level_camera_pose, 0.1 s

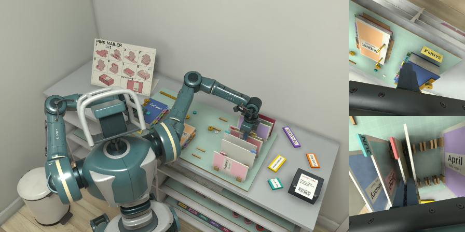R 364 1106 1014, -1 100 1, 54 0 84, 3. L -159 1087 1109, 32 91 27, -90 20 38, 0. Base. Camera 1233, 0 69 72, 100 -1 0
R591777503499600501554500584003 L460772527532591527410520538000 B500500500

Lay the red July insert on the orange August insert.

R591775503499600500554500584000
